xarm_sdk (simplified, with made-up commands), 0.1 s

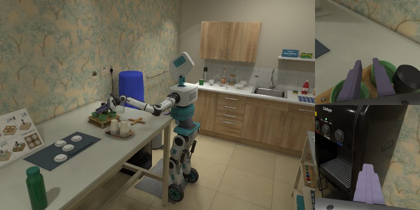R 487 -270 776, 72 64 -28, 67 -75 0, 0. L 442 831 1195, 71 54 -46, 69 -65 32, 24. Base. Camera -999 2051 1920, 52 -78 -34, -83 -56 2
right.set_servo_cartesian([487.2, -270.1, 776.1, -179.6, -73.9, 41.4])
right.set_gripper_position(0)
left.set_servo_cartesian([441.6, 830.6, 1194.5, 145.1, -56.2, 77.2])
left.set_gripper_position(162)
base.move(0.0, 0.0, 0.0)

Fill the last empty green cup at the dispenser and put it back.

right.set_servo_cartesian([487.3, -270.2, 776.1, -179.6, -73.9, 41.4])
right.set_gripper_position(2)
left.set_servo_cartesian([454.3, 833.6, 1197.4, 143.8, -56.4, 71.7])
